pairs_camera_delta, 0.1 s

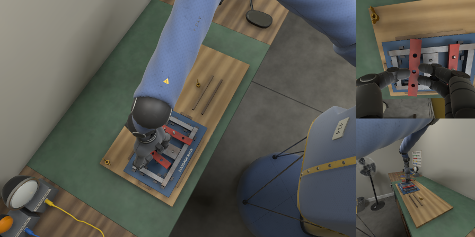R -83 118 940, 3 41 91, 62 -72 30, 16, tips 0 -23 160, 15 15 161, -15 15 161. Base. Camera 992, -5 -37 -93

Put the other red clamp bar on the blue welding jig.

position x=+8 y=+19 z=-4 rotation rx=-1.0 ry=-3.3 rz=-7.2 grip=-15 thumb thumb_x=+0 thumb_y=+16 thumb_z=-9 index index_x=+0 index_y=-12 index_z=-6 middle middle_x=+0 middle_y=-12 middle_z=-6 | base forward=+0 left=+0 turn_left=+0.0
